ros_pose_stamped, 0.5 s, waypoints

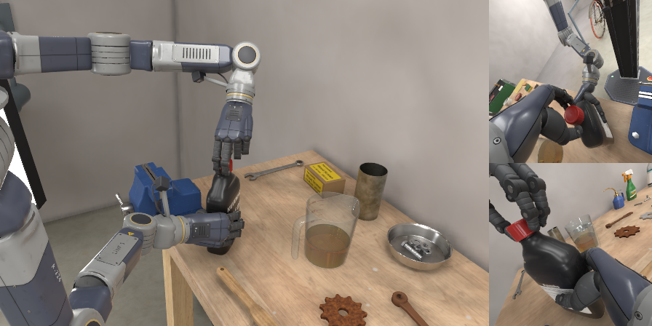R 548 41 965, 69 61 -40, 69 -72 10, 49, tips 19 8 125, 21 72 127, 4 71 126, -13 70 121, -27 68 109. L 550 50 1099, -1 0 -100, 64 77 0, 39, tips 18 -19 124, 25 -73 125, 6 -72 125, -10 -43 56, -22 -42 51. Camera 139 -725 1599, 44 75 -49, 87 -49 4
right_pose: {position: {x: 0.5476, y: 0.0414, z: 0.9648}, orientation: {x: -0.766, y: -0.338, z: -0.521, w: 0.167}}
right_gripper: {position: 0.0488}
right_thumb: {thumb_x: 0.0185, thumb_y: 0.0079, thumb_z: 0.1247}
right_index: {index_x: 0.0206, index_y: 0.0722, index_z: 0.1265}
right_middle: {middle_x: 0.0039, middle_y: 0.0712, middle_z: 0.1263}
right_ring: {ring_x: -0.0127, ring_y: 0.0699, ring_z: 0.1210}
right_little: {little_x: -0.0266, little_y: 0.0681, little_z: 0.1089}
left_pose: {position: {x: 0.5502, y: 0.0497, z: 1.0992}, orientation: {x: -0.342, y: -0.940, z: 0.001, w: 0.003}}
left_gripper: {position: 0.0392}
left_thumb: {thumb_x: 0.0176, thumb_y: -0.0186, thumb_z: 0.1244}
left_index: {index_x: 0.0251, index_y: -0.0733, index_z: 0.1252}
left_middle: {middle_x: 0.0061, middle_y: -0.0724, middle_z: 0.1251}
left_ring: {ring_x: -0.0100, ring_y: -0.0430, ring_z: 0.0557}
left_little: {little_x: -0.0223, little_y: -0.0422, little_z: 0.0511}

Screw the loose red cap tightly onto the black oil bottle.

right_pose: {position: {x: 0.5480, y: 0.0409, z: 0.9654}, orientation: {x: -0.764, y: -0.337, z: -0.522, w: 0.172}}
right_gripper: {position: 0.0336}
right_thumb: {thumb_x: 0.0162, thumb_y: 0.0560, thumb_z: 0.1117}
right_index: {index_x: 0.0197, index_y: 0.0437, index_z: 0.1174}
right_middle: {middle_x: 0.0039, middle_y: 0.0563, middle_z: 0.1209}
right_ring: {ring_x: -0.0120, ring_y: 0.0655, ring_z: 0.1206}
right_little: {little_x: -0.0267, little_y: 0.0660, little_z: 0.1093}
left_pose: {position: {x: 0.5497, y: 0.0492, z: 1.0991}, orientation: {x: -0.317, y: -0.948, z: 0.001, w: 0.004}}
left_gripper: {position: 0.0488}
left_thumb: {thumb_x: 0.0153, thumb_y: -0.0150, thumb_z: 0.1244}
left_index: {index_x: 0.0239, index_y: -0.0788, index_z: 0.1253}
left_middle: {middle_x: 0.0060, middle_y: -0.0790, middle_z: 0.1251}
left_ring: {ring_x: -0.0099, ring_y: -0.0404, ring_z: 0.0629}
left_little: {little_x: -0.0209, little_y: -0.0392, little_z: 0.0587}
